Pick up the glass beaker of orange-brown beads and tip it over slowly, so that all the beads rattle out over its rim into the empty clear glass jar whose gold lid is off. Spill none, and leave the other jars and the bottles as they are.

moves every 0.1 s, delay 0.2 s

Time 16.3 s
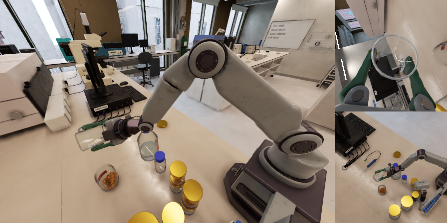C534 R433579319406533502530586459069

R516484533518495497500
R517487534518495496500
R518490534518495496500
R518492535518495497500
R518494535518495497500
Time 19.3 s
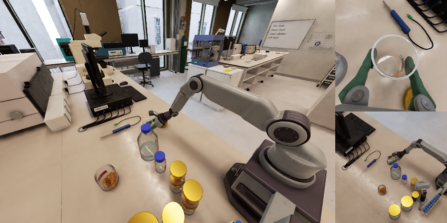C534 R466632385422562507509500600069

hold
hold
R501501500500500500531
hold
hold
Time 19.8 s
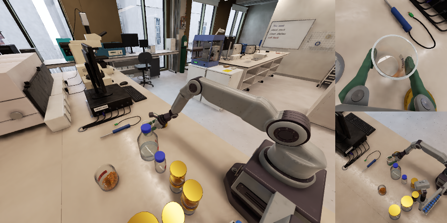C534 R466634385422562507509500600069

hold
hold
hold
R500499500
R504495499
R509490499
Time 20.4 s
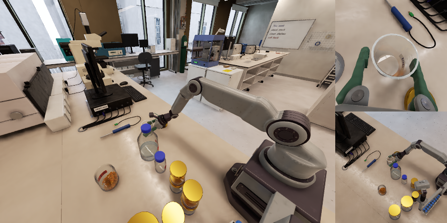C534 R466634385422562507508500600100

R516481499
R523473498
R527468497
R528466497
R527466497
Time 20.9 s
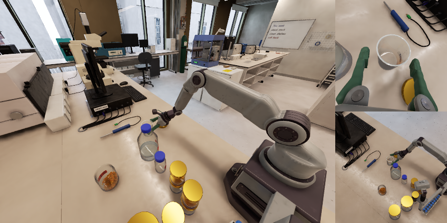C534 R473626385422562507509500600100

R526468498
R520476498
R513484498
R507492499
hold
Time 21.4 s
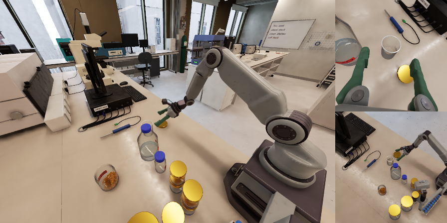C534 R486610383422562507509500600100

hold
hold
hold
hold
hold
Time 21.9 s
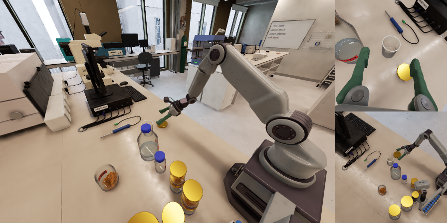C534 R488608383422562507508500600100

hold
hold
hold
hold
hold
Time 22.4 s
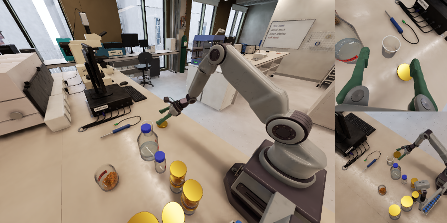C534 R488608383422562507508500600100

done
